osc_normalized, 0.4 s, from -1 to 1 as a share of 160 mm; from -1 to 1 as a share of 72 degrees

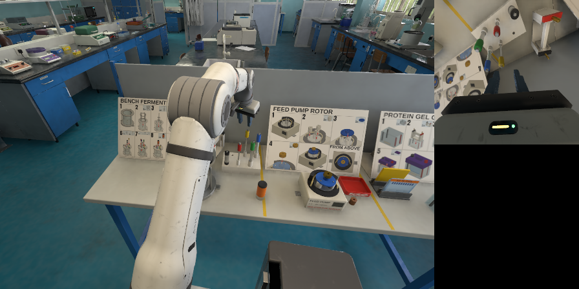R -50 -689 1015, -10 -35 -93, 92 -38 5, 31. Base. Head -80 37. Camera -62 64 1458, 14 -78 -60, -98 -17 0

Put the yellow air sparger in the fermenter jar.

[-0.079, -0.046, -0.216, -0.003, 0.020, 0.115, 0.43, 0.000, 0.000, 0.000, 0.000, 0.000]
